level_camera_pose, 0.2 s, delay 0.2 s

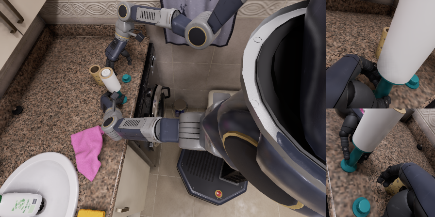R -245 625 534, 0 100 -3, -78 -2 -63, 68, tips 15 5 125, 24 88 126, 7 89 126, -10 40 66, -22 39 59. L -258 669 412, 28 62 74, 93 0 -36, 19, tips 15 -30 124, 24 -63 125, 6 -64 125, -10 -43 56, -22 -42 51. Base. Camera 1595, -8 89 45, 100 9 0
R439656383500600497422498437068t500500500i500500500m500500500r500500500l500500500 L436667353528562574593500464019t500500500i500500500m500500500r500500500l500500500 B500500500

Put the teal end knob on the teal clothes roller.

R439661383500600500429500430068l501500499 L436668353529562573593500464004t499472489i498515494m499515494
